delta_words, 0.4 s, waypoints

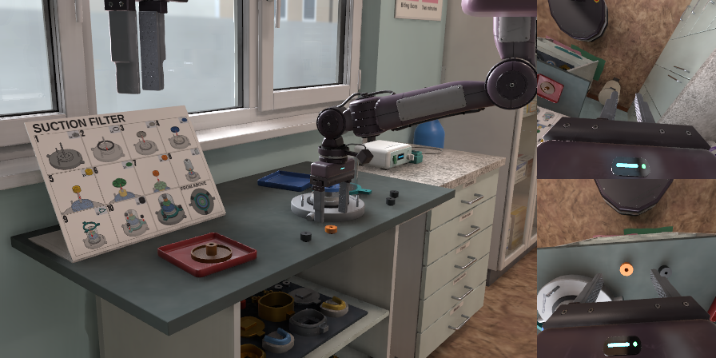R 148 387 1201, 0 100 -1, -65 0 -76, 86. L -122 40 533, 0 100 0, -37 0 -93, 30. Base. Camera 438, 0 25 97, 100 -1 0

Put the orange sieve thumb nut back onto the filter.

R up 1 tipaway 0 close 46 L right 0 tipaway 0 B500500500
